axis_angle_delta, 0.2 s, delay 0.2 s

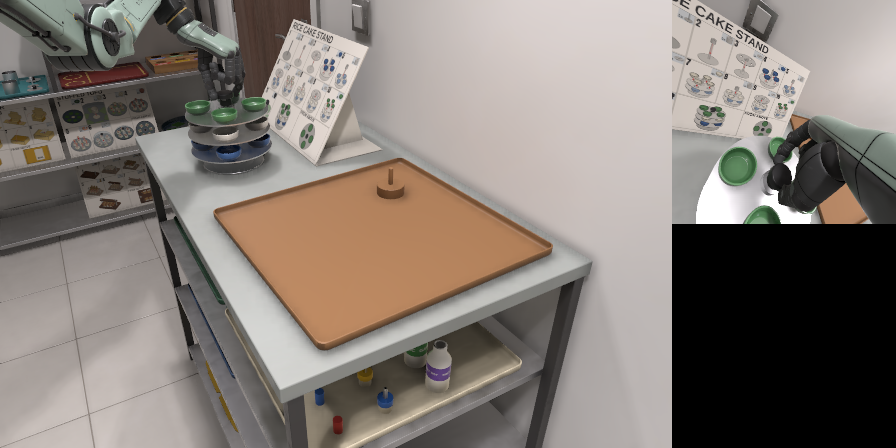R 679 357 182, 0 0 -100, 64 -77 0, 13, tips 4 33 149, 33 77 150, 8 54 84, -13 50 74. Base. Camera -34 -709 562, 61 61 -51, 69 -72 -3

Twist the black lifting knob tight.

position: 0.0 0.0 0.0; gripper: 0.5; thumb: 1.7 0.6 -0.2; index: -1.2 -0.5 -0.2; middle: 0.0 0.0 0.0; ring: 0.0 0.0 0.0
base: 0.0 0.0 0.0
